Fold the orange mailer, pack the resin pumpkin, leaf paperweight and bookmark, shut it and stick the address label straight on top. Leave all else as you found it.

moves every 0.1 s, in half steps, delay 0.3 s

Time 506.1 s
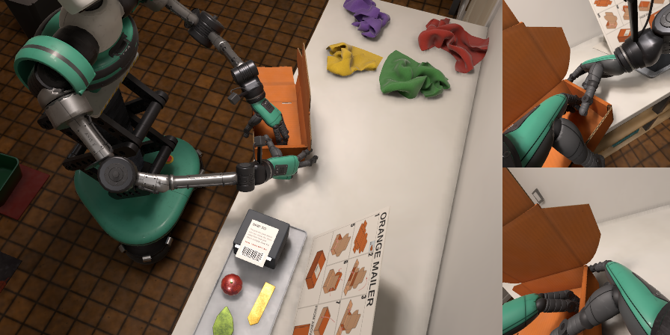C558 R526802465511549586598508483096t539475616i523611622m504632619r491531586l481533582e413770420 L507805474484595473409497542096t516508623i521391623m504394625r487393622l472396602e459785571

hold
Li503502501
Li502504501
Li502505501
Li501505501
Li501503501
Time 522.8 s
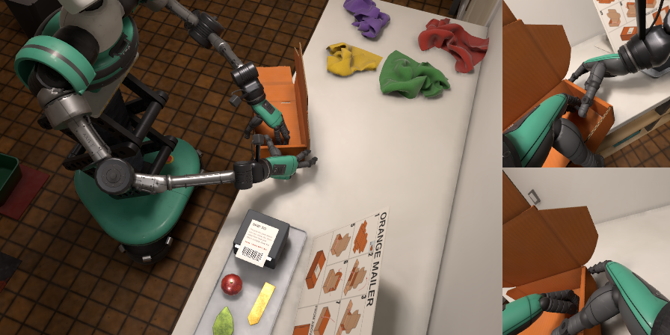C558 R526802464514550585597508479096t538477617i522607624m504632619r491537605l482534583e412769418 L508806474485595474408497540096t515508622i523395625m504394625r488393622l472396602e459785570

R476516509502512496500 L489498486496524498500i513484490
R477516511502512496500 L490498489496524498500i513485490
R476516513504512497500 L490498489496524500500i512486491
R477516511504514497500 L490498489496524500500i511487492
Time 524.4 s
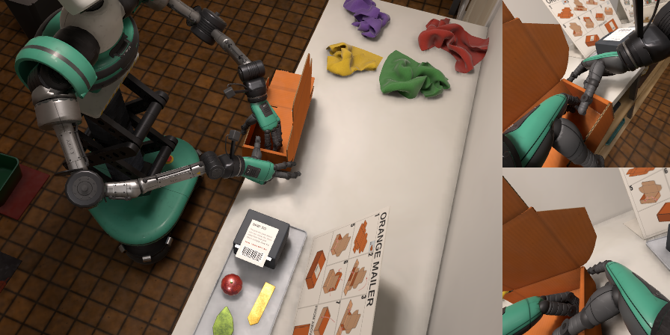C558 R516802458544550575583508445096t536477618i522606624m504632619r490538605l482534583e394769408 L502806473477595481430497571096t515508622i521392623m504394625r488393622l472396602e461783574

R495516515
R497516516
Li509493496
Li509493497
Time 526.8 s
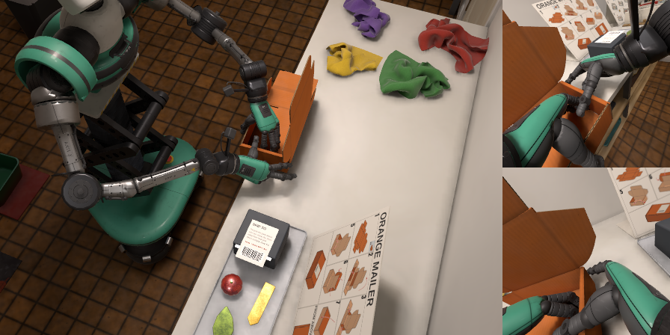C558 R514802458549550571580508440096t536477618i522605625m504632619r490538606l482534583e391773409 L501806473475595483436497577093t515509622i524407627m504394625r488393622l472396602e461783574

Li501493498
Lt500499501i500492498
Li500491497
Li500491497
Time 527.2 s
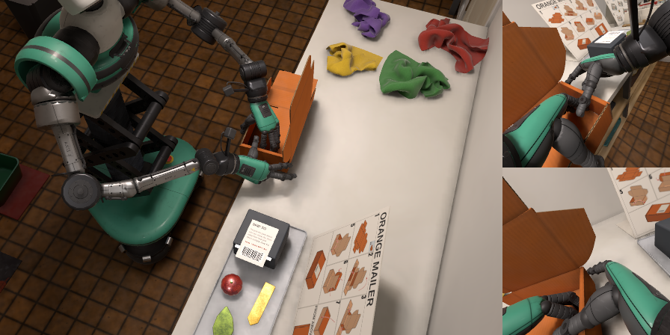C558 R514802458549550571580508440096t536477618i522605625m504632619r490538606l482534583e391773409 L501806473475595483436497577093t515509622i523408628m504394625r488393622l472396602e461783574

R498518514 Li500491498
Rr499501500
Ri499490503r499502500 Lt499498500i500493499
Ri499488503 Li500494499
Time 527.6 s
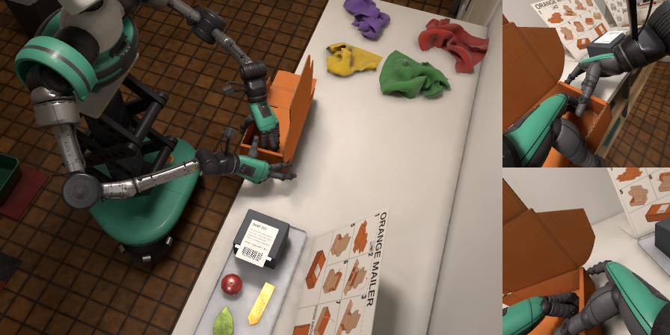C558 R514802458549550572580508440096t535477618i522604625m504632619r490538606l482534583e391773409 L500806473475595483437497577096t515510622i522405626m504394625r488393622l472396602e461783573

hold
Rr500500501
Rr500499502 Li502495498
hold
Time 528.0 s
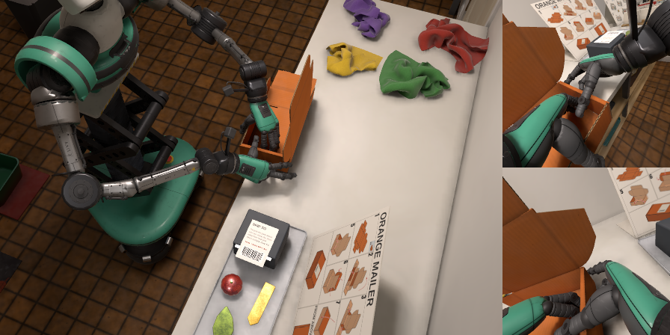C558 R514802458549550572580508440096t534478619i521605624m504632619r489539606l482534583e391773409 L500806473475595483437497577095t516509622i520403626m504394625r488393622l472396602e461783573

Li502494498
Rr500499500 Li502497500
Li502498500
Li502499500
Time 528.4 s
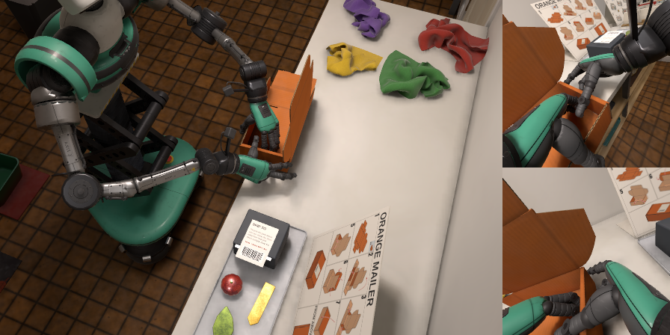C558 R514802458549549572580508440096t534478619i521605625m504632619r489539606l482534583e391773409 L500806473475595483437497577095t516509622i520402626m504394625r488393622l472396602e461783573

Rr500499501 Li503497499
Li503496499
Rr500499502
Li503497499
Li503498500
R498514510 L504500497
R495508506 L504500502i502499500
R495500502 L506500505i502499500
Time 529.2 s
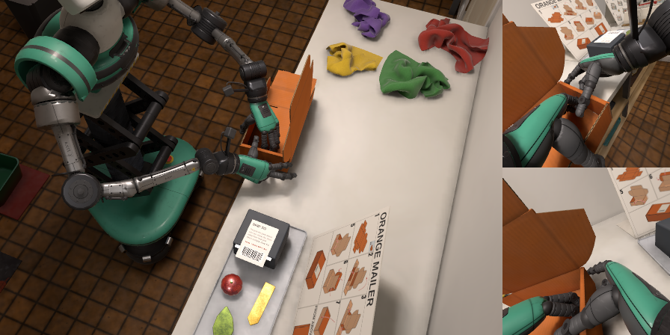C558 R514802458549550572580508440096t534478618i521604625m504632619r489538606l482534583e391773409 L500806473475595483436497577095t516509622i521402626m504394625r488393622l472396602e461783573

R495494497 L507498510t498499500i502501500
R494488495 L508488530503504499500i500497500
R494482495t488501501r500502499 L510474553507504494500t497499500i499494499
R494480493t489503501i500487503 L509474561514506489500i498493498
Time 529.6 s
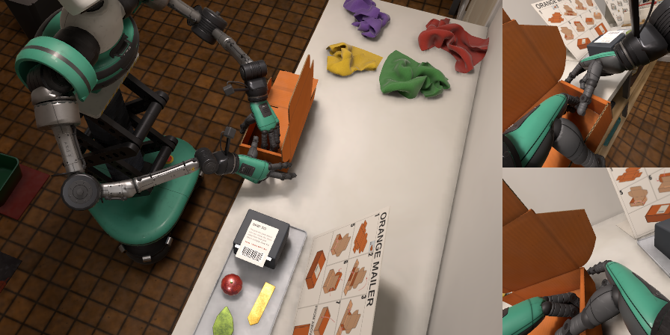C558 R514801458549550571579508440096t531478619i520604625m504632619r489538607l482534583e391773409 L501806473475595483437497577096t517509622i522402626m504394625r488393622l472396602e461783574

R495476491t491505502r500501499 L507482556521508483500
R490478480t492505501i500496501 L506490549527510480500t500502501
R479484464t494504501 L508492545528510478500t500503501
R474488452 L508500544525510481500t501503500
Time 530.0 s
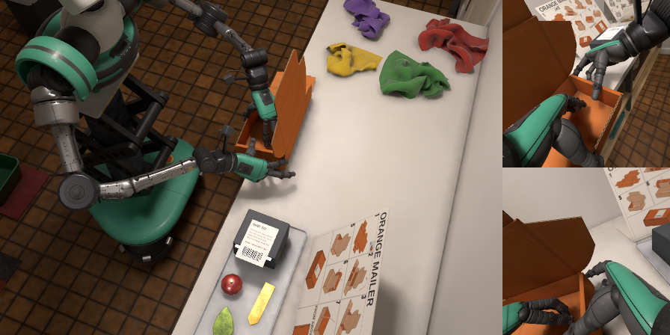C558 R513798457549549572580507440096t519480620i520593628m504632619r489539606l482534583e390771407 L502802483480597490438496579096t514508622i521396625m504394625r488393622l472396602e462781580

R472488452t496502500 L510506544518508484500t501502500
R480492467t495501499 L515522544511504492500
Rt494500499 L520536542
Rt494499499 L514540531
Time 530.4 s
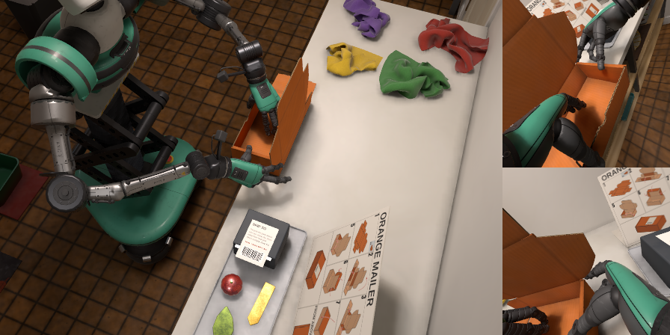C558 R508794449550549572580507440096t512484621i520591628m504632619r489539606l482534583e385767404 L505801493495600508443491581096t515511623i521397625m504394625r488393622l472396602e464777584

Rt494498498 L505538518e491504520
L497536505
Rt495500498 L496538505
Rt495500499 L497540507
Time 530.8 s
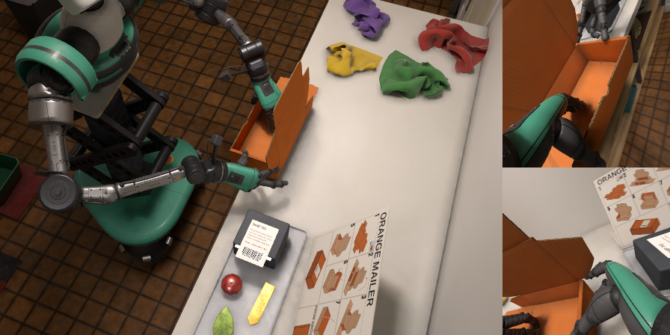C558 R507793446549549572580507440096t509484620i520591628m504632619r489539606l482534583e382764402 L508808501497599511443490582096t515513623i521397625m504394625r488393622l472396602e463778590

Rt494499498 L497534505505500504500t500498501
Rt493498497 Li500497499
Rt492497497 Li500496499m500500503
R503500499t493497497
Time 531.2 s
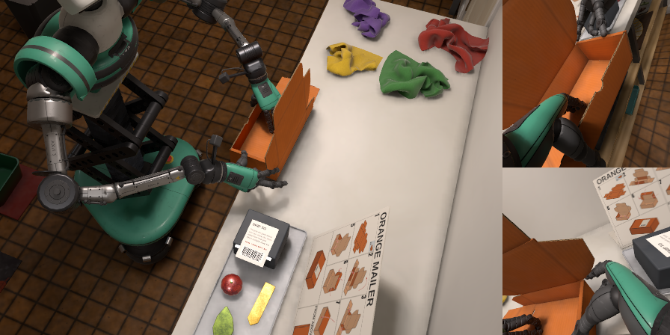C558 R506793446549549572580508440096t507483619i519592628m504632619r489539606l482534583e382764402 L508810501501600508443494582096t515513623i521397625m504393623r488393622l472396602e461778593

R510490493t492497496 Li500497499
R518480486t492499497e510482493 Lt499500500i500499500m500500503
R514474475 Li500501500
R500476467t497500499 Lt500501500
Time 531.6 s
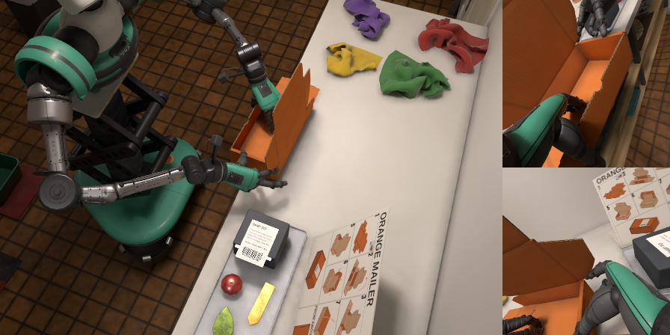C558 R506793446549549572580508440096t506481619i519592628m504632619r489539606l482534583e382764402 L508810501502600507443495582096t515512623i521394624m504394624r488393622l472396602e461779594

R488486459 Lm501499503
R491492467t499499499
hold
hold
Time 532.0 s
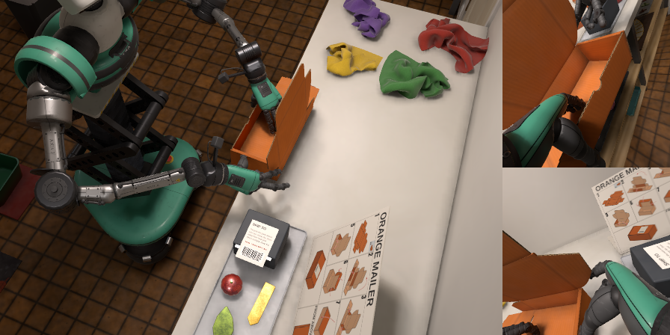C558 R507789441550549572580507440096t497481615i520591628m504632619r489539606l482534583e383759400 L508810501502600507443495582096t515512623i521394624m504394625r488393622l472396602e461779594

hold
L504502500500500500500
Lm501499502
hold
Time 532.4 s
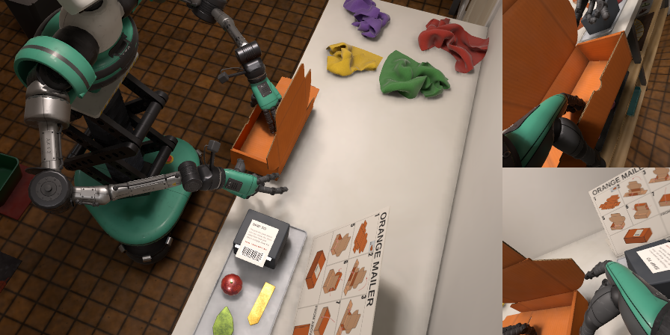C558 R506788438550549572580507440096t497480615i520591628m504632619r489539606l482534583e381757399 L508810501502600507443496582096t515512623i521394624m504394626r488393622l472396602e461779594

Lm500500499
L498504499m500500498
hold
R499500497 L498506499503500504500
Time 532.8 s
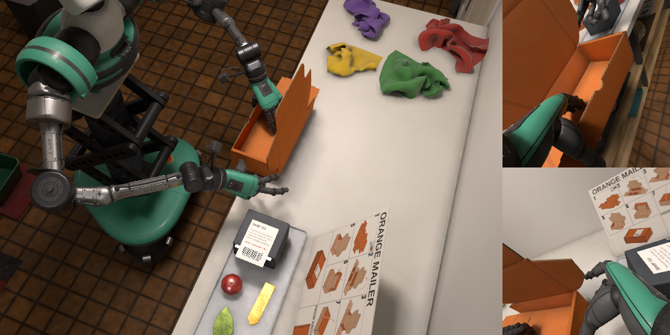C558 R506788438549549572580507440096t497480615i520591628m504632619r489539606l482534583e381757399 L508810501503600505443497582096t515512623i521394624m505393627r488393622l472396602e460779595

R496498494501500503500 L492518503507500508500m500502499
R492496488501502503500 L489532506512498512500m500502500
R494496489 L489534506513498510500
L490532507511500510500m502506503
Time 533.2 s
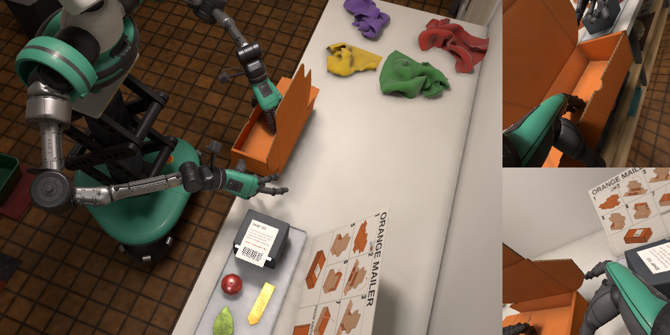C558 R506788437549549572580507440096t497480615i520591628m504632619r489539606l482534583e380757399 L508810501502600506443496582096t515513623i521394624m504392625r488393622l472396602e460779594

Lm502508504
L496532505i501502501m503509505
Lm503510505
Li501502501m504511505
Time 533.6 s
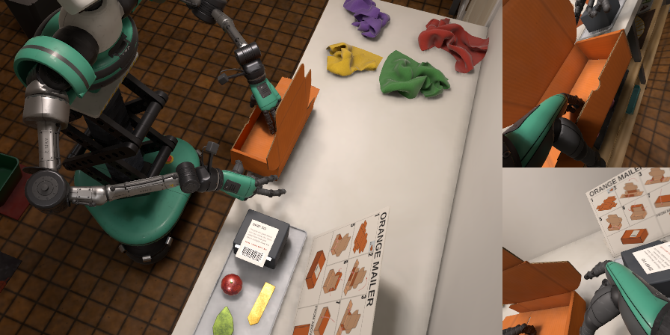C558 R505787436550549571579508440096t497480615i520591628m504632619r489539606l482534583e379756398 L507810501501600508442494581096t515512623i521393623m502388622r488393622l472396602e461779593

R505504498 Lm504512505
R507504499 Lm504513505
R507504499 Lm504513505
Li500501500m504514505
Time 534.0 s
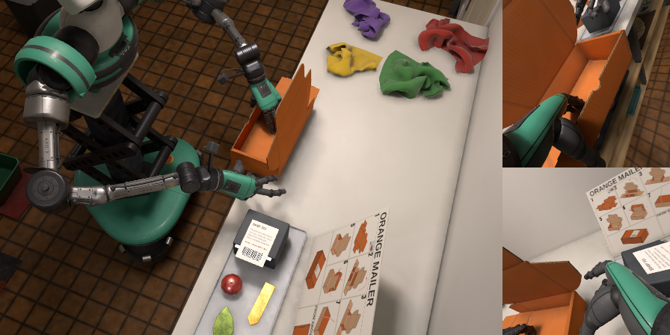C558 R505787436550549571579508440096t497480615i520591628m504632619r489539606l482534583e379756398 L507810501502600508442495581096t515513623i521394624m502389623r488393622l472396602e460779593

Li499500500m504514505
Lm504515505
Li500499500m505515504
Lm505516504
hold
Rt503501502i500506499m500490504r500506505l498504507 Lm504517503
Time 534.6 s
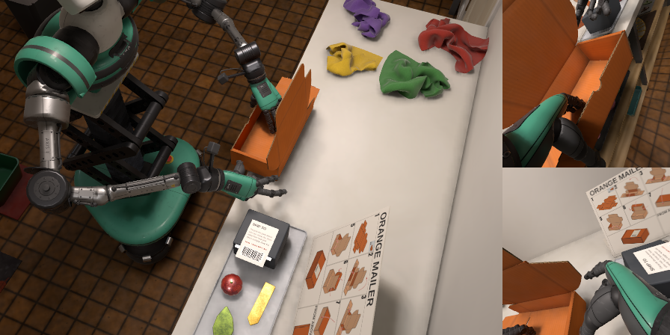C558 R505787436550549571579508440096t497480615i520591628m504632619r489539606l482534583e380756398 L507810501502600507442496581096t515512623i521394624m503390625r488393622l472396602e460779594

R492480489499500502500t518513509i501506497m500467506r498534515l490541526 L493536510
R476450476497500501500t517519509i501500497m500465505r498533514 L496534518m504518503
R479440479487500499500i500495498m500476502 L498534523514500513500
R496454494475502497500t504509502i500491499m500489500 L501532527514498513500m503520504
R513466506466502497500t501507500i500488500m500490500 L503532528512496512500m501522504
R516470508464504497500t500507500i500487500m500488500 L504532529m500525504
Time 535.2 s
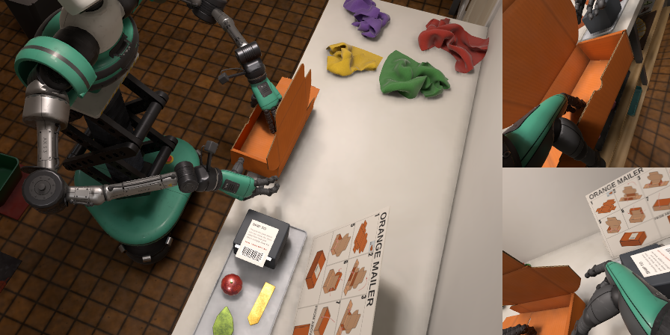C558 R503783434550550571579507439093t511490622i521594626m504603625r488566620l474565608e377753397 L508810501502600507442496581096t515512623i521394624m505390625r488393622l472396602e460779594

R515470509464504497500t500509499i500488500m500488500 L505530531m497527504
R515470509464504497500t500512500i500495500m500488500 L507530532515496511500m495529504
R515470509464504497500t500513500i500496500m500490500 L507530532515494511500m494530503
R515472509466502497500t500512500m500495500 L508530530513494510500m494530503
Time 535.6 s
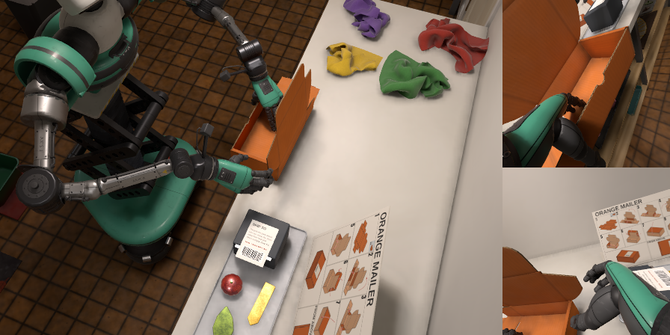C558 R503775433552562558578493438066t515503624i521581625m504587625r488573621l472575609e377751397 L509810504501600506441496581096t515512623i522394624m512386624r488393622l472396602e460778596

R513480506475502497500t500505500i500498500m500497500 L505530527m494529503
R508492506t501500500i501500500m499500500 Lm494527502
Rt501506500i500496500m500497500 L501530516m494524502
Rt500502500i500499500m500499500 L500530513513496510500
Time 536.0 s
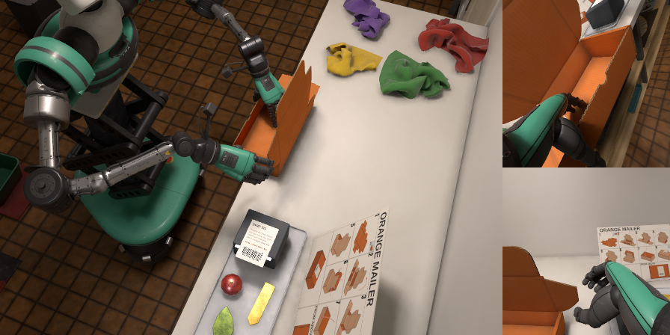C558 R505769433555573540576475440042t515517624i521574625m504574625r488573621l472575609e382752397 L510810508501600507441495580096t515513623i522396625m510392624r488393622l472396602e459778598

Rt500507499i500497500m500498500 Lm495518503
Rt499499500i500502500m500501500 Lt499498501m495515503
Lm495513503
Ri500502500m500501500 Lm495511503
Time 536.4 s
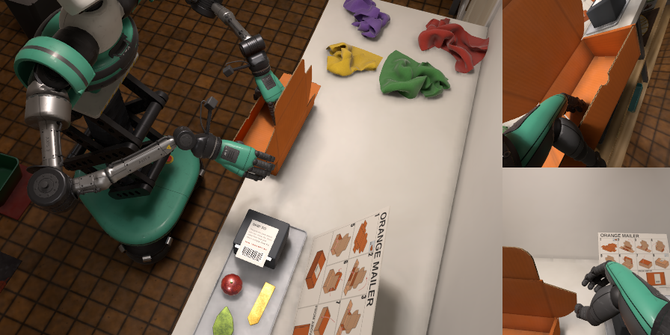C558 R506768434556575536575472441035t516522624i521571625m504572625r488573621l472575609e383752398 L510810509500600507440494580096t515513623i521395624m506402625r488393622l472396602e459777599

R508504502t500499500 Lm496509503
Lm496507503
Lm497505503
Lm497503503
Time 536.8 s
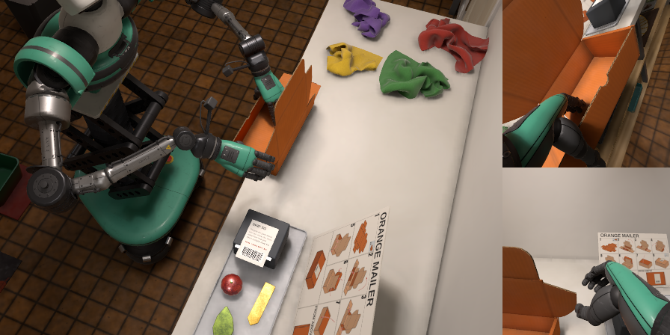C558 R506768434556575536575472441036t515522624i521573625m504573625r488573621l472575609e383752397 L510809508500600507440494580096t515513623i521395624m504402626r488393622l472396602e459777599

Lm497502502
R506504505499498502500 Lm497500502
R511504514498494504500 Lt501500500m497498502
R517508525497492505500 Lm497496501
R523518535e530506507 L503534512t500501500m497495501
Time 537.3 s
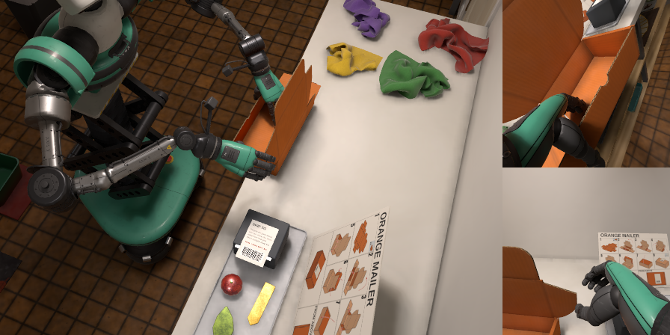C558 R506768434556575536576472441036t515521624i521573625m504573625r488573621l472575609e384752398 L510809509501600508440494580096t515511623i521395624m503402627r488393622l472396602e459777599

R525524536 Lm497494501
R520516523 Lm497493501
Lm497492501
Lm497490501
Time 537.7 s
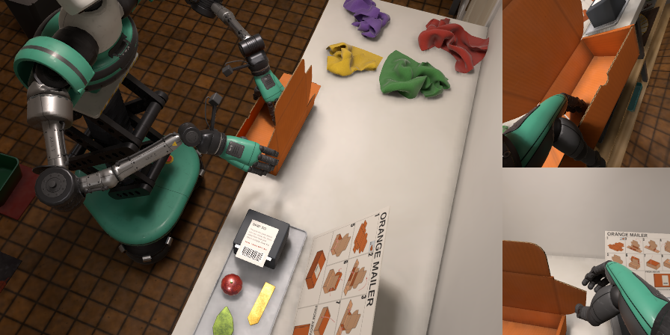C558 R508770440553576537578473444036t515521624i521573625m504573625r488573621l472575609e387753399 L510809509500600508440494580096t515512623i521395624m504401626r488393622l472396602e459777599

Lm496489500
Lm496488500
Lm496487500
R508506497 Lm496486500
Lm496485499
R508506497 Lm496484499
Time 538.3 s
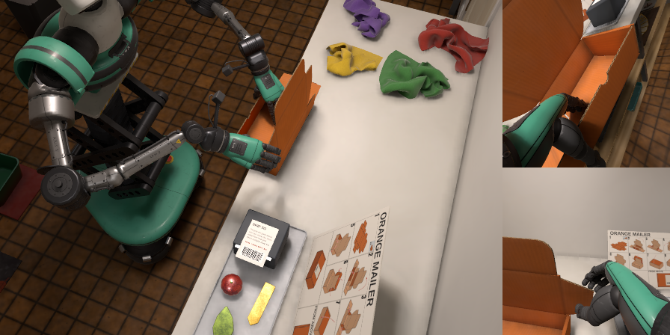C558 R510771442553576537578473444037t515521624i521573625m504573625r488573621l472575609e390754400 L510809509500600508440494580096t515512623i521395624m504399626r488393622l472396602e459777599

hold
Lm496483498
Rt500501500i500499500m500499500r500499500l500499500 Lm496482498
Rt500505500i500495500m500495500r500496500l500495500 Lm495481497
Lm495480497
Rt500504500i500495500m500495500r500496500l500495500
Rt500504500i500495500m500495500r500496500l500495500 Lm497485498
Ri500495500m500495500r500496500l500495500
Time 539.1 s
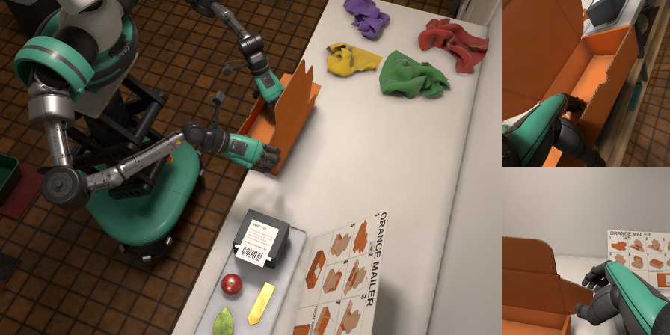C558 R510771442553576537578473444031t515524624i521570625m504570625r488571621l472572609e390754400 L510810510500600508440494580096t515512623i521395624m504395625r488393622l472396602e459777599

Rt500504500i500495500m500495500r500496500l501495500 Lm499493499
Rt500504500i500495500m500495500r500496500l501495500 Lm500498501
Rt500504500i500495500m500495500r500496500l500495500 Lm500501501
Rt500504500i500495500m500495500r500496500l500495500 Lm501503502
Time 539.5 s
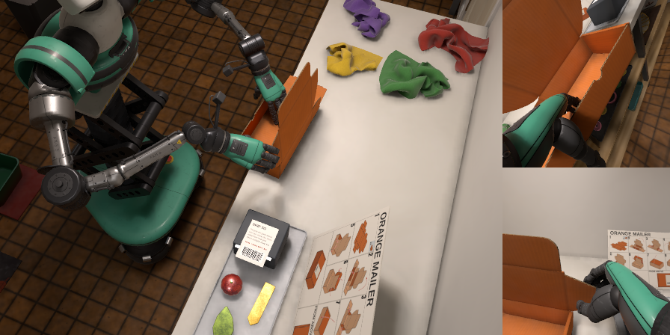C558 R510771442553576537578473444020t515528624i521564625m504564625r488566621l472566609e390754400 L510810510501600508439494579096t515512623i521394624m501382623r488393622l472396602e459777599

Rt500504500i500495500m500495500r500496500l500495500 Lm501505502
Rt500504500i500494500m500495500r500496500l500495500 Lm502507503
Rt500504500i500494500m500499500r500496500l500495500 Li499500500m502509503
Rt500504500i500495500m500501500r500495500l500496500 Lm502511504
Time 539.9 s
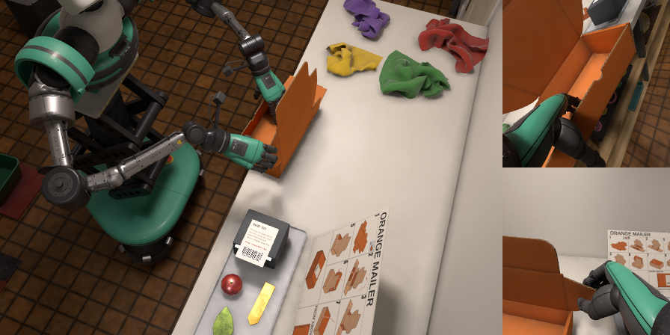C558 R510771441553576537578473444010t515533624i521558626m504558625r488561621l472559609e390754400 L510810510501600508439494579096t515512623i521394624m502383623r488393622l472396602e459777599

Rt500504500i500498499r500495500 Li499499500m502512504
Rr500495500 Lm502514504
Rt500504498i499495498m500498499r500499500l500496500 Lm503515504
Rt501509497i499494498m500496499r500499500 Li500498499m503517504
